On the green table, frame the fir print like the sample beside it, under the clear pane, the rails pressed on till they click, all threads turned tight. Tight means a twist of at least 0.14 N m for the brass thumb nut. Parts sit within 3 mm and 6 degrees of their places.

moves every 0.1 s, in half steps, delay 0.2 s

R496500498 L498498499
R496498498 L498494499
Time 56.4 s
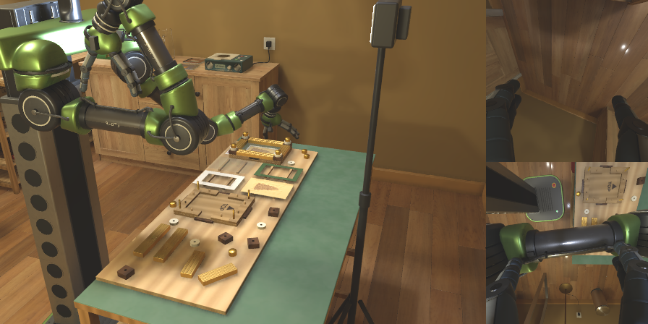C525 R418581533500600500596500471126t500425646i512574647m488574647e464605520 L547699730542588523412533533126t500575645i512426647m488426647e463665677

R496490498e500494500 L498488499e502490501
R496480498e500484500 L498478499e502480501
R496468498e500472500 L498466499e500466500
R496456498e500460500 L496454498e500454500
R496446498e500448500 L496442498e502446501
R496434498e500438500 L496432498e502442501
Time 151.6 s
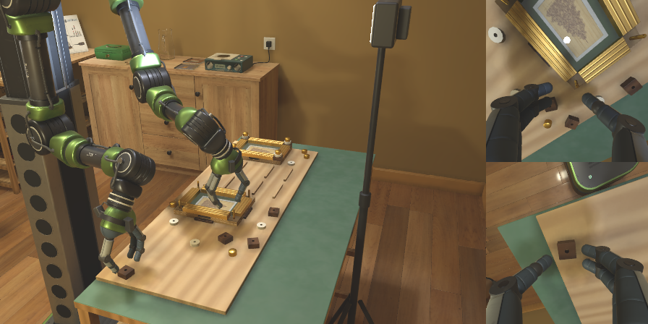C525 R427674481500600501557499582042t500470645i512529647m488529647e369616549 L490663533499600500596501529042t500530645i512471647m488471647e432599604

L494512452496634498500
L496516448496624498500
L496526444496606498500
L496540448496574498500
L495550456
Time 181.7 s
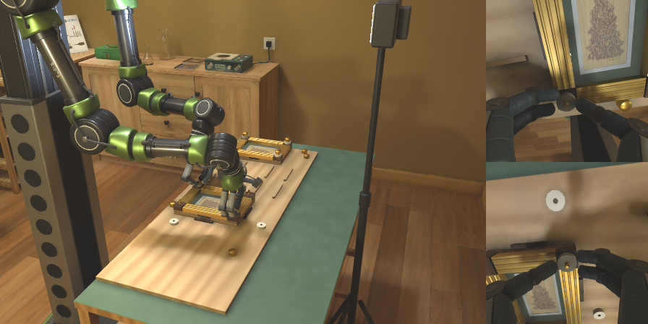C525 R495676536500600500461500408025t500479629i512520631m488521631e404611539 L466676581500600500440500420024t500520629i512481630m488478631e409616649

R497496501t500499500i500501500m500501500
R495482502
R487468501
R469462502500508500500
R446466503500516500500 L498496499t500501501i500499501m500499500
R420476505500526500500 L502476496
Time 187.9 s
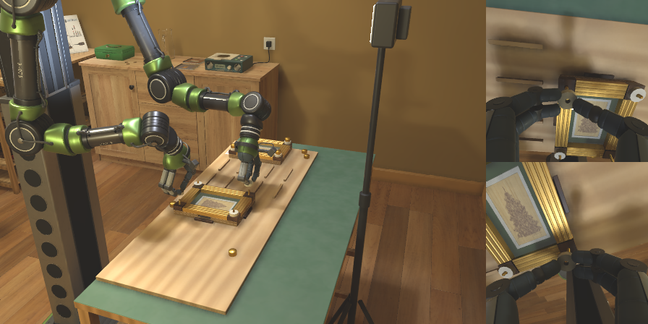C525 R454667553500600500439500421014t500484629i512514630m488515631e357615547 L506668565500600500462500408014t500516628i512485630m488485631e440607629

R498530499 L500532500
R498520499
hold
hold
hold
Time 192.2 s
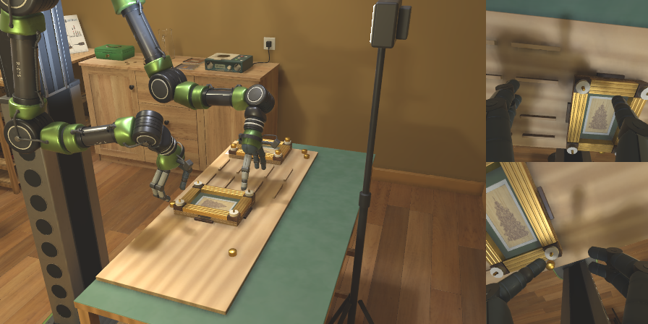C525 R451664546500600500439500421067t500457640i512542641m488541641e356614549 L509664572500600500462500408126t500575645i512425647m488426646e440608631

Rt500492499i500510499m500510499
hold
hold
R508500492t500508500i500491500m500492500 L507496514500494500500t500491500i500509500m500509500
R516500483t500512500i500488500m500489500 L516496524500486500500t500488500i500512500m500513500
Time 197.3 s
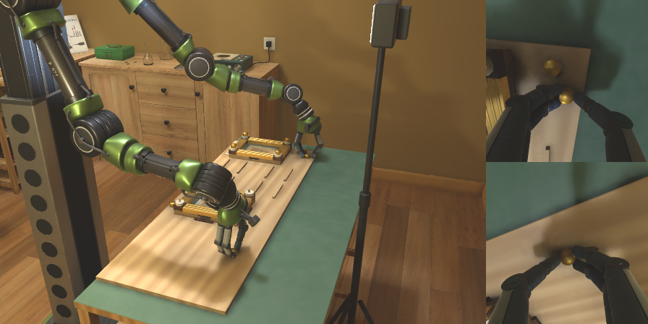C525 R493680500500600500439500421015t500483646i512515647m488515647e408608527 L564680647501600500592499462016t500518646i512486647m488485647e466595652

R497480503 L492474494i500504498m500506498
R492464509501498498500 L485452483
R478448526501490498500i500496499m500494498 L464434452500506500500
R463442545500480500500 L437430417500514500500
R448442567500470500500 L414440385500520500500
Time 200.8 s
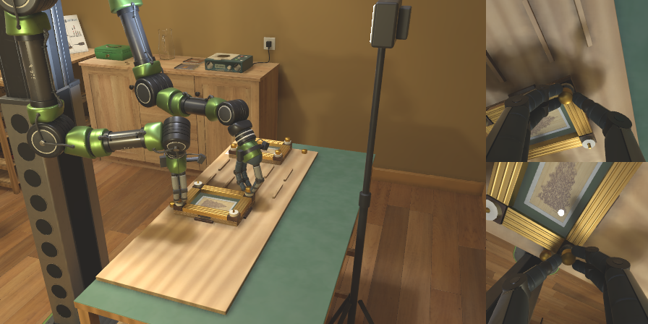C525 R453670553500600500525500403013t500485645i512515646m488514646e372616546 L507670565500600500565500424013t500515645i512486646m488485647e428612633

R497502501500534500500t500511496i500491497m500490497 L497502501500542500500t500488496i500509497m500511496
R497502501500568500500 L497502503500584500500t500488495
R497502501500600500500t500511496 L497502503499622502500i500509496
R497502501500620500500 L497502503499648502500
R497502501500630500500 L497500503497660501500
R497502501500634500500 L497500503497666501500
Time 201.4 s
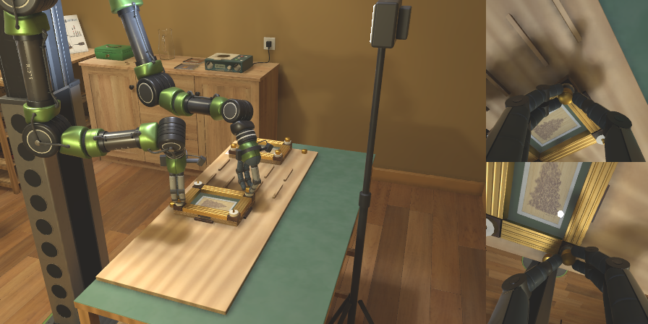C525 R453670553500600500499500400012t500485645i512514646m488514646e367616546 L506670565500600501537501407012t500515645i512487646m488486646e431611633

R498502499500636500500 L497500503497668501500i500507498
R498502499501636498500t500511496i500493498m500492498 L498500506497666503500t500488496i500506498m500508497
R499502502500610496500t500505498i500497499m500497499 L498500506498634504500t500495498i500503499m500504499
R499502502500572496500t500501500i500501500m500501500 L498500504498588504500t500501500i500500499m500499500
R497500501499508497500t500499500i500502500m500502500 L498500504501512503500t500501500i500498500m500498500
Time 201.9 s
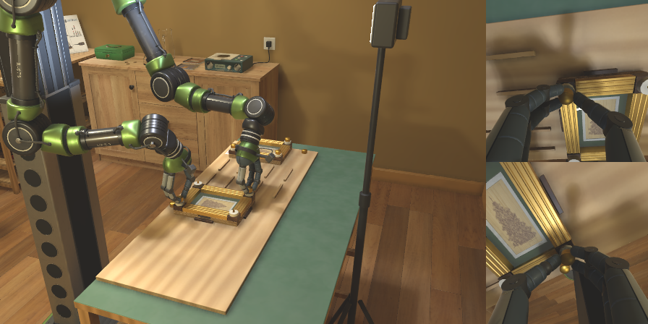C525 R454670553498600500422498437012t500484645i512513646m488513646e355614546 L506670565501600501436502423012t500516645i512487646m488487646e445604625

R496500500499444502500t500498500i500503500m500503500 L501500503503440499500t500502500i500497500m500497500
R496500500497396503500 L501498503503384497500i500498500
R497498501497368503500i500501500m500501500 L501498503503354497500
R500498504497356503500 L497498501503342497500
R500498504497350503500 L498498499503336497500
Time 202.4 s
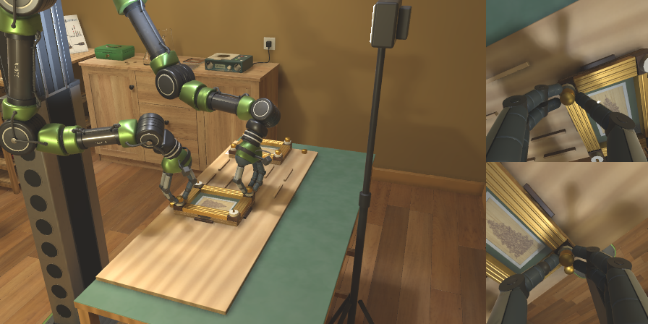C525 R453671553498600499419498441019t500480646i512516646m488516646e353614546 L506671566501600502430502429019t500520646i512485646m488484646e446603624

R501498503497352501500t500502499 L498498499504338500500t500498499
R499498502497356501500 L499496497503342499500
R499496502497376501500t500501500i500501501 L499496497501364498500t500499500i500502501m500503500
R499496502499414502500t500503499i500498500m500497499 L499496497499406497500
R497498501499472502500t500508498i500495499m500494498 L499498497499468497500i500498501m500499500
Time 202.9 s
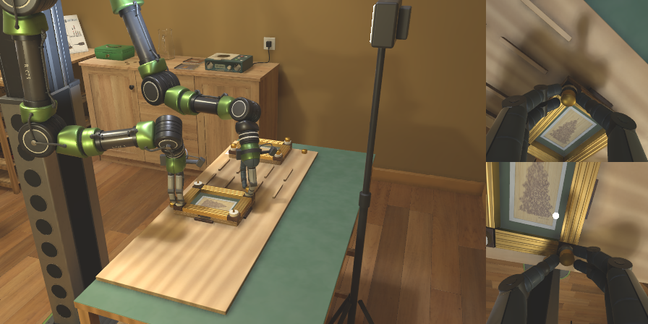C525 R453671553501600494502494400018t500481645i512517646m488516647e367616546 L507671566497600506528507404019t500520645i512484645m488484646e433610631

R499498502500540500500t500512496i500491497m500491497 L496498498500540500500t500495498i500501499m500503499
R498500499500596500500t500509497i500494498m500493498 L496498498500598500500t500492497i500503498m500505498
R500500500500632500500t500510497i500494498m500492498 L497498501500636500500t500492497i500505498m500506498
R500498500500650500500t500511496i500493498m500491497 L497498501497654501500t500494499i500503500m500504499
R500498500500656500500 L498498499497662501500t500494499i500502500m500505499
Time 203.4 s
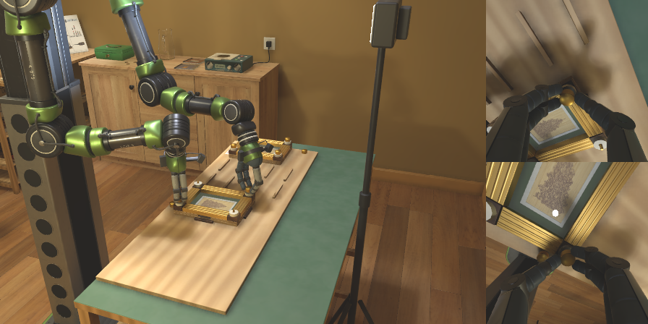C525 R453670553501600494525493403013t500484645i512514646m488514646e370616546 L506671566497600506552507415017t500519645i512485646m488485646e432610631

R499498502501658498500 L496498498497664501500t500493498
R497500501499656497500 L498498499497662501500t500491497i500503499m500506498
R497498501500644496500t500508497i500495498m500495498 L497498501498652504500t500493497m500505498
R499498502500608496500t500503499i500498499m500498499 L497496501498612504500t500498499i500501499m500502499
R499498502500560496500t500499500i500501500m500501500 L497496501498562504500t500501500i500498500m500499500
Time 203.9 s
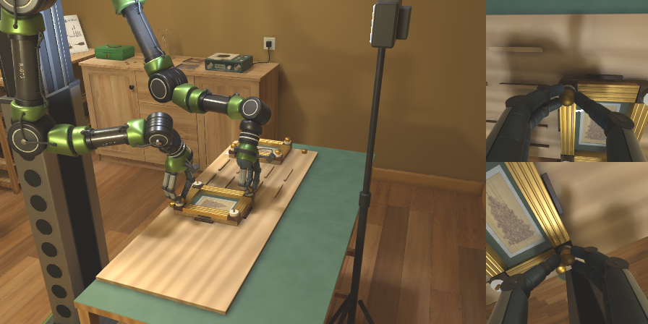C525 R454670553493600495427492433012t500484645i512513646m488512646e358615546 L506671565505600506446508416013t500517645i512488645m488486646e442605626

R497500503501490498500t500498500i500503500m500503500 L499496502499488502500t500502500i500497500m500498500
R497500503500428500500t500499500i500502500 L499498502500426500500
R497500503500382500500m500501500 L499498502502376501500
R498498504501356498500 L499498502500352500500
R500498504503346499500 L499498502500340500500
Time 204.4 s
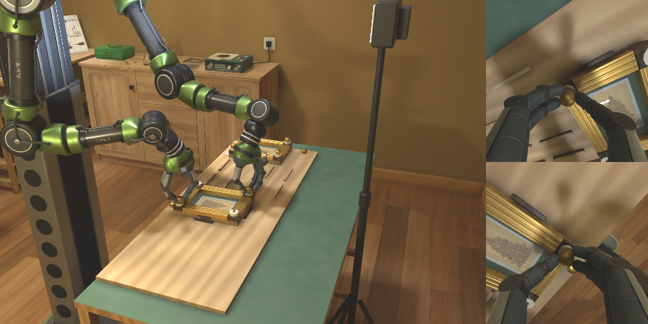C525 R453671553493600497409493459018t500481645i512515646m488515646e355614545 L506671565505600504421507439017t500520645i512487645m488484646e447602623

R501496503503340497500 L498498499498336499500
R502498501503342499500 L498498499498336499500
R500498500503344499500i500501501m500500501 L498498499496340498500t500500501i500498502
R499498502502376501500t500504501m500498501 L499498497497374497500t500496501i500501502m500503501
R498498504502420501500 L499498497497418497500m500499500
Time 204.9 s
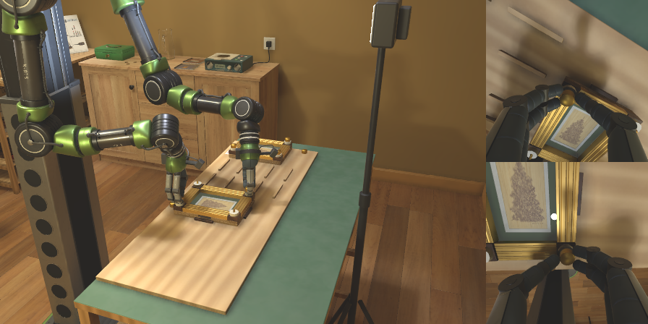C525 R453671553499600493484493402018t500481645i512516646m488515646e365616546 L507671566498600508512508401018t500520645i512486645m488484646e435609630

R498498504501490503500t500499500i500499500m500499500 L497498497497490497500t500495500i500502500m500499500
R500498500500556500500t500502498i500496499m500496498 L496498498498558499500t500497499i500502499m500503499
R500498500500608500500t500505497i500494498m500494497 L496498500500612500500t500496497i500504498m500507498
R500498500500638500500 L497498501500644500500m500506498
R499498502500652500500m500495499 L498498499497658501500t500494497i500505498
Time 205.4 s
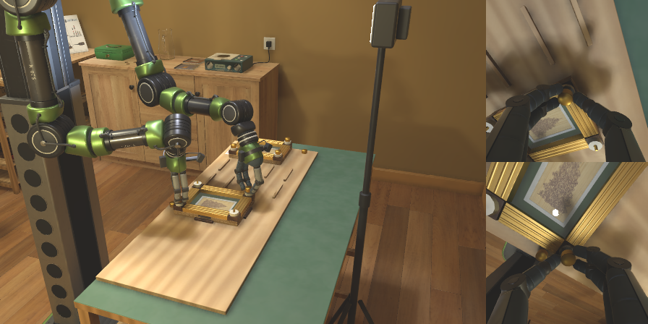C525 R453670553502600494528493404016t500482645i512516647m488515647e371616545 L506671566497600506554507416015t500517646i512486647m488483647e431611631

R499498502501658498500t500507498i500496499m500495499 L498496499497664501500t500492498m500504499
R499498502501656498500t500508497i500495498m500494498 L498496499497664503500t500491497m500505499
R499498502500652496500t500509497i500494498m500493498 L498496499497660503500t500490496i500504498m500506498
R499498502500634496500t500506498i500496499m500496499 L497494501498640504500t500494498i500503499m500504499
R499496502500594496500t500501500i500499500m500499500 L499494502499598502500t500499500i500501500m500501500
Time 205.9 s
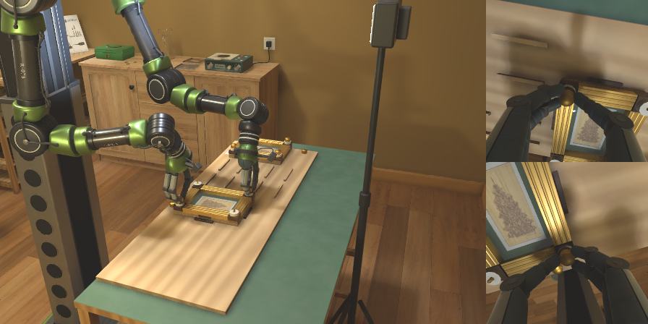C525 R453671553494600495437492423013t500483645i512514646m488513646e359615546 L506671566503600507459508409012t500517645i512489646m488486646e441606627

R499498502500538496500t500499500i500502500m500502500 L499494502499540502500t500502500i500498500m500498500
R497498503499468497500t500498500i500502500m500503500 L499496502500468500500t500502500i500497500m500498500
R497498503498412499500 L499498502500408500500
R497498503500372500500i500501500m500501500 L499500502500368500500
R499498502500352500500 L499498502500346500500
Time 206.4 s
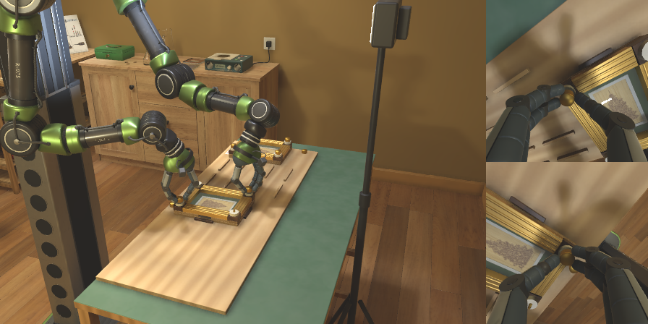C525 R454670553494600498406494467017t500481645i512515646m488514646e354614544 L506671565506600503416506446016t500519645i512488645m488484647e448601622

R501498503503344499500 L500498500498338499500
R501498503503340499500 L498498499498336499500
R501498503503342499500 L498498499498338499500t500499499
R499498502502352501500t500503500i500497500m500498500 L498498499496348498500t500496500i500501501m500503500
R498498504502388501500t500504500 L499496497497386497500t500500501i500498501m500501500
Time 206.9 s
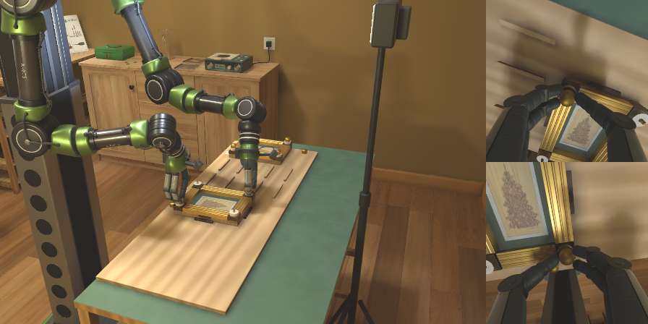C525 R453671553497600493460492409019t500480645i512516646m488515647e363616546 L507671566501600508486508401018t500520645i512486646m488484646e437608629

R498498504501438503500 L499496497497436497500t500496499i500502500m500504499
R499498502501510503500t500501500i500499500 L499498497498512499500t500492497i500506498m500508497
R500498500500574500500t500504498i500494498m500494498 L498498499500576500500t500490495i500508497m500510496
R500500500500620500500t500509496i500491496m500490496 L498498499500624500500t500495498i500505498m500506498
R499498502500644500500t500507497i500494498m500492497 L497496501498648499500t500495498m500506498
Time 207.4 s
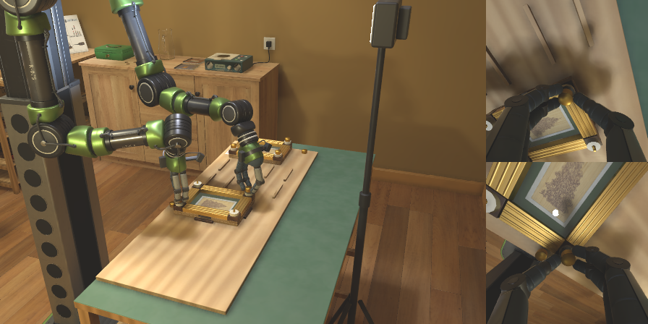C525 R453670553502600494534494406015t500483645i512516647m488515647e372616545 L506671566496600506560507420014t500516645i512486646m488484647e431611631

R499498502500654500500t500508497i500494498m500492497 L497496501497660501500t500493497m500507497
R499498502501658498500t500509496i500494498 L497496501497666503500t500491497i500505498m500507497
R499498502499656497500t500511496i500493497m500492497 L498496499497664503500t500490496
R499498502500652496500 L497496501497660503500
R499496502500622496500 L497494501497628503500t500489496m500507497
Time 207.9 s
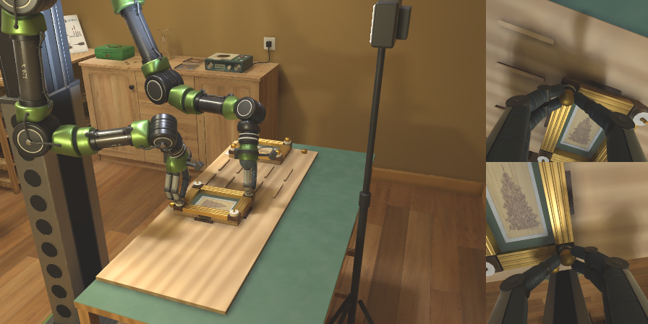C525 R453671553495600494449492414013t500483645i512513646m488512646e361615546 L506671566502600508474508404013t500517644i512488645m488486646e439607628

R499496502500578496500 L497494501498582504500m500507498
hold
hold
hold
hold
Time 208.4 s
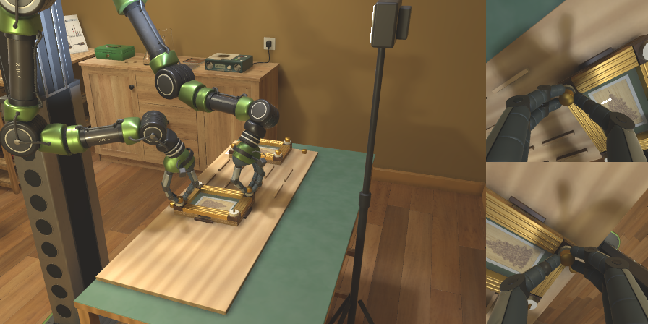C525 R454671553493600498405493470012t500483644i512513646m488512646e354614544 L506671565506600503415506448012t500517644i512489645m488486646e448601622

Rt500510496
R497498501500502500500t500505498i500497499m500496499 L501496503500504500500t500495499i500502500m500504499
R497498501500498500500t500499500i500501500m500501500 L499496502500498500500t500501500i500499500m500499500
R497498503500462500500t500498500i500502500m500502500 L499498502501462498500t500501500i500499500
R497498503500420500500 L497498501501416498500m500499500
R498500504500380500500 L497500501501374498500
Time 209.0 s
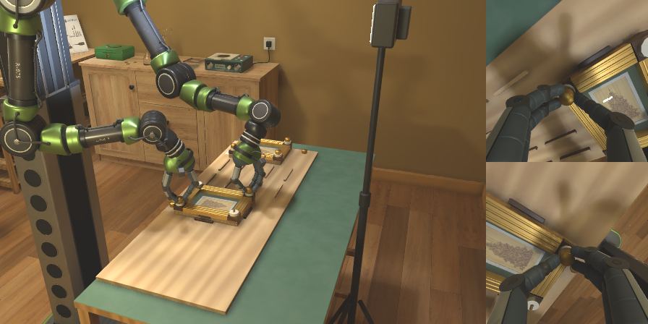C525 R454671553494600498404493473014t500482645i512514646m488513646e354614544 L506671565505600503413506452014t500518645i512488646m488486646e449601621

R498500504500356500500 L497498501498350499500
R500500504503344499500 L498498499498340499500
R500498504503340499500 L498498499498336499500t500499499
R501498503503344499500 L498498499498340499500
R501498503503348499500t500499501i500502501 L498498499496344498500t500502501i500497501m500501500
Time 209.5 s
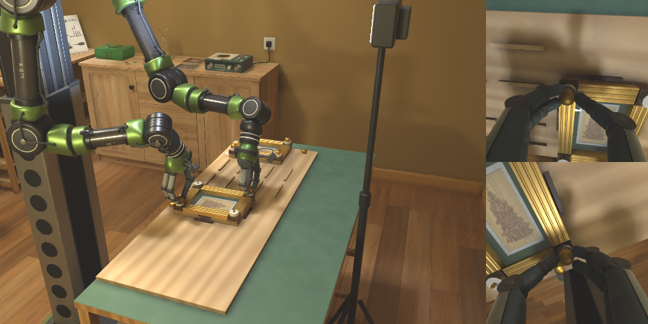C525 R453671553495600493445492417018t500480645i512515646m488514646e360615546 L506671566502600508469508405016t500519645i512487646m488484647e440607627

R499498502502376501500t500503501m500499501 L499498497497374497500t500499500i500500501m500502499
R498498504502418501500 L499498497497416497500t500494499i500504499m500506498
R499498502501484503500t500505500m500501500 L497498497497484497500t500489496i500509497m500509497
R500498500499552502500t500502499i500497499m500497498 L496498498498552499500t500492497i500507497m500508497
R500498500500604500500t500506497i500494498m500493497 L496498500500606500500t500492497i500508497m500509497
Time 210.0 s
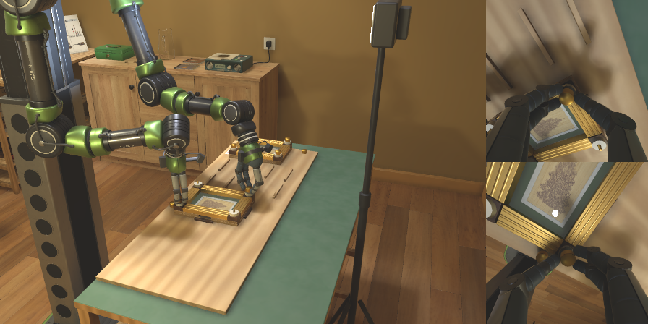C525 R453671553502600494533493406017t500482646i512517647m488515647e371616545 L506671565496600506558507419015t500518644i512486646m488485646e431611631

R500498500500636500500t500505497 L496498500499640502500t500491497i500509497m500509497
R500498500501650498500t500505498i500497499 L496498498499656502500
R499498502501656498500t500506498i500496499 L496496498497664501500
R499498502501656498500t500507498 L498496499497664501500
R499498502499654497500t500509497i500495498m500493498 L498496499497660503500
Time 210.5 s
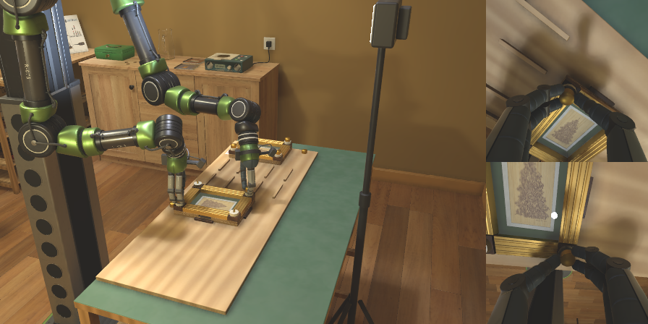C525 R454671553497600493476493403014t500483645i512515646m488514646e364616546 L506671566500600508504508400012t500517644i512488646m488487646e436609629

R499498502500638496500t500506498i500496499m500496499 L498496499497644503500t500493498i500505498m500505498
R499498502500598496500t500501500i500499500m500499500 L498496499497604503500t500498500i500501500m500501500
R499496502500544496500t500499500i500501500m500502500 L498496499497548501500t500501500i500499500m500499500
R497498503501474498500t500498500i500502500m500503500 L500498500500474500500t500501500i500498500m500499500
R497498503500416500500 L500498500501412498500
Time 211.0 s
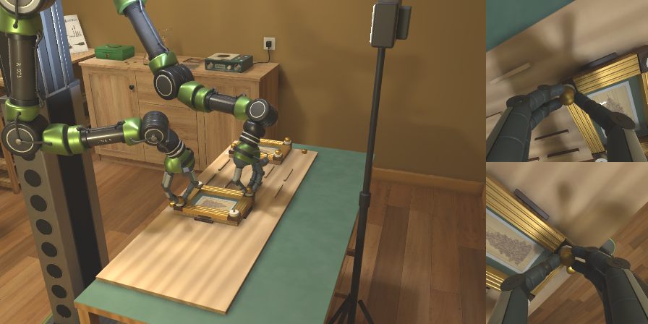C525 R454671553493600498407493464014t500483645i512515646m488513646e355614544 L506671565505600504418506443013t500518644i512488646m488487646e447602622

R497500503500376500500m500501500 L499498502501370498500
R499498502500354500500 L499498502500348500500
R501498503501344498500 L499498502498338499500
R501498503503342499500 L500498500498336499500t500499499
R501498503503344499500 L498498499498340499500t500499499
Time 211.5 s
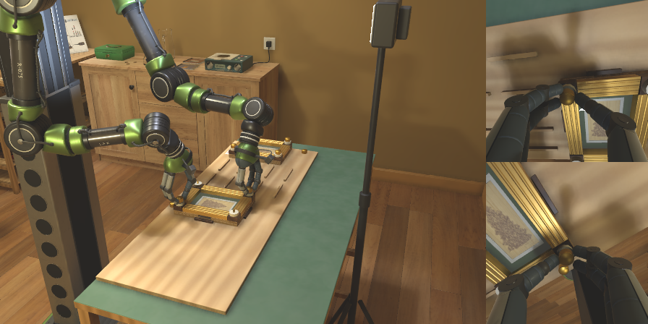C525 R453671553495600495432492427019t500480645i512517646m488515646e358615546 L506671565503600507453508412017t500519645i512486646m488485646e442606626

R499498502502352501500t500502500i500499500m500498500 L499498497496346498500t500502501i500501501m500502501
R499496502502384501500t500504500i500496500 L499498497497382497500t500498500i500502500m500502500
R498498504502428501500 L499498497497426497500t500493498i500505498m500506498
R499498502502498501500t500501500i500501500 L499498497498498499500t500487496i500509496m500509496
R499500502500562500500t500504498i500497499m500494498 L498498499498564499500t500490496m500509496
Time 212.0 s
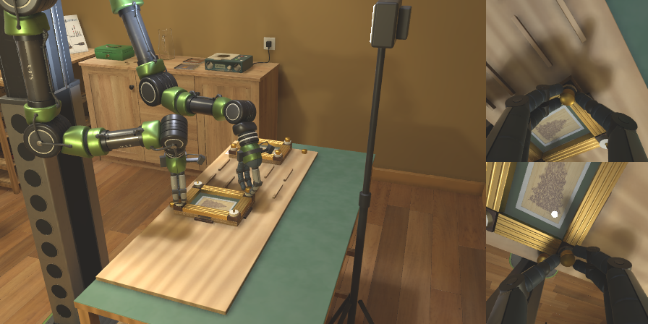C525 R453671553502600493525493403016t500482645i512516646m488515647e370616545 L506671566496600506552508415017t500520645i512487647m488486647e432610631

R500498500500612500500t500509496i500493497m500490496 L496496498500616500500t500490497i500508497m500510496
R499498502500640500500t500511496i500492497m500489496 L496496500498646499500
R499498502500654500500t500509497i500494498 L496496498497660501500
R499498502501658498500t500508497i500496499m500492497 L498496499497664501500
R499498502501656498500t500509497i500495499m500491497 L498494499497664501500
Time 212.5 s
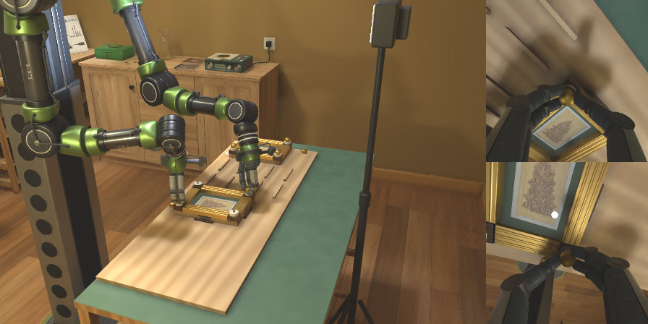C525 R454671553499600493492493401013t500484645i512513646m488514646e366616546 L506671566499600508520508402012t500517644i512488645m488487646e434610630

R499498502502652496500t500510496i500493498m500490496 L498494499497660501500
R499496502500630496500t500506498i500496499m500494498 L498494499497636503500t500495498i500504498m500505498
R499496502500590496500t500501500i500500499m500499500 L498494499498594504500t500499500i500501500m500501500
R499496502499530497500t500499500i500502500m500502500 L499494502499532502500t500501500i500498500m500499500
R497498503501462498500t500498500i500502500m500502500 L499496502500460500500t500501500i500498500m500498500
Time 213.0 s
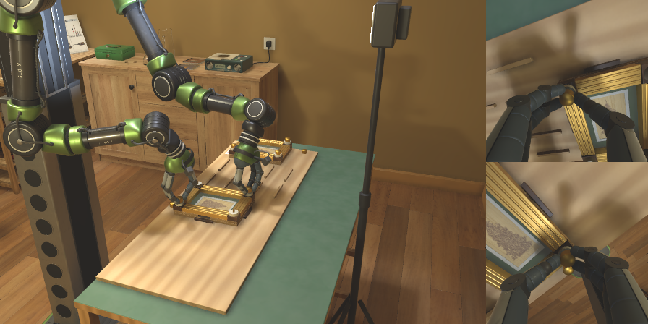C525 R454671553493600497411492455013t500484645i512513646m488513646e355614545 L506671565505600505425507435012t500517644i512489645m488487646e446603623

R497498503500406500500 L499498502500402500500
R497500503500370500500 L499500502500364500500
R498500504500352500500 L499498502500346500500t500499499
R501498503503344499500t500501499 L500498500500338500500
R501498503503342499500 L500498500498336499500
